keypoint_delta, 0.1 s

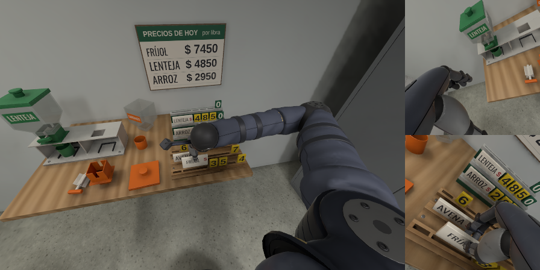R -31 450 388, 0 100 0, -20 0 98, 3, tips 15 39 124, 23 57 126, 6 57 125, -10 40 61, -21 40 55. L -533 199 119, 0 100 0, 51 0 -86, 96, tips 15 12 123, 21 -106 124, 4 -106 125, -13 -107 122, -28 -104 102. Base. Head -31 41. Camera 1345, 0 65 76, 100 0 0

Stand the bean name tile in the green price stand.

R494459521500500505502500496t502515494i499491497m500493497r500500498l500500499 L500500500 B500500500
